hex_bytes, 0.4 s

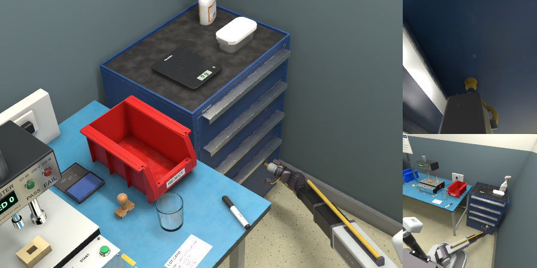R 201 1775 1668, -77 0 64, 6 100 7, 0. Camera 2086, -2 69 72, 100 4 0

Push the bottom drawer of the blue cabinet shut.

7F37FF80A8007FC800000
